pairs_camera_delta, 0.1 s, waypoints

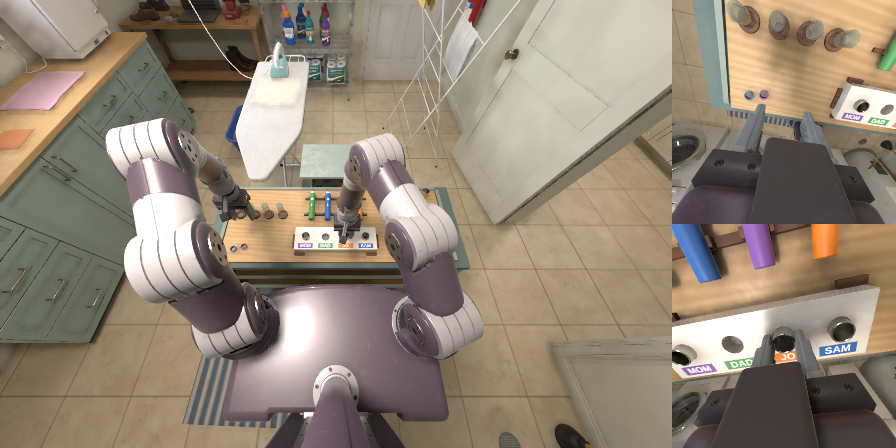R 39 42 890, 0 49 87, 100 0 0, 31. L -327 -29 790, 0 50 87, 100 0 0, 52. Base. Head 0 60. Camera 861, 0 -50 -87

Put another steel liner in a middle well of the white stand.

R: position x=+0 y=+3 z=+5 rotation rx=-0.2 ry=+0.1 rz=-0.2 grip=-5 | L: position x=+0 y=+0 z=+0 grip=-1 | base forward=+0 left=+1 turn_left=+0.0 | head pan=+0.4 tilt=-0.1
